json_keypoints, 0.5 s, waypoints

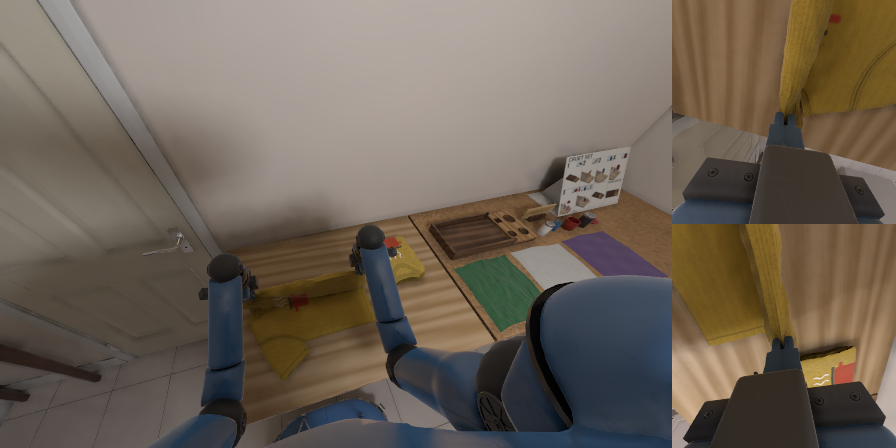R 514 -216 123, 17 0 -99, 99 0 17, 3. L 514 166 122, 17 0 -99, -99 0 -17, 3. Base. Camera 109 -21 819, 67 -18 -72, -26 -97 0
{"right": {"points": [493.2, -216.2, 240.9, 502.4, -216.2, 120.7, 525.5, -216.1, 124.7]}, "left": {"points": [493.2, 166.0, 240.6, 502.2, 165.9, 120.4, 525.1, 165.8, 124.4]}, "base": [0.0, 0.0, 0.000]}

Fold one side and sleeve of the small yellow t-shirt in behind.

{"right": {"points": [543.2, -216.4, 213.1, 541.5, -216.1, 92.6, 563.0, -216.1, 94.3]}, "left": {"points": [544.0, 165.6, 213.0, 542.1, 165.6, 92.5, 563.4, 165.6, 94.1]}, "base": [-0.1, 0.0, 0.000]}
